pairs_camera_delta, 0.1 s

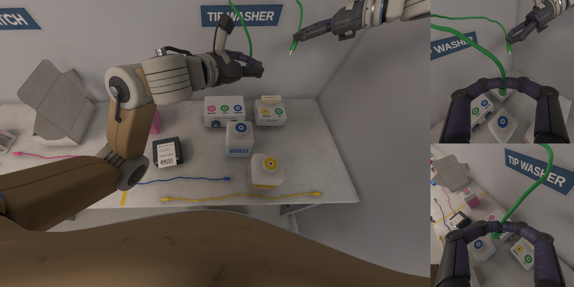R 224 -302 463, -68 -15 72, 64 -60 49, 0, tips 0 -9 130, 0 7 131. L 87 -203 402, 68 -43 59, 71 59 -38, 0, tips 0 9 130, 0 -6 131. Base. Head 6 60. Camera 1526, 0 -50 -87

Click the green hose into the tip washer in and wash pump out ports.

R: position x=+0 y=+0 z=+0 rotation rx=+0.0 ry=+0.0 rz=+0.1 thumb thumb_x=+0 thumb_y=+9 thumb_z=-6 index index_x=+0 index_y=-14 index_z=-10 | L: position x=+0 y=+0 z=+0 rotation rx=+0.0 ry=-0.1 rz=+0.1 thumb thumb_x=+0 thumb_y=-9 thumb_z=-5 index index_x=+0 index_y=+14 index_z=-9 | base forward=+0 left=+0 turn_left=+0.0 | head pan=+0.0 tilt=-0.1
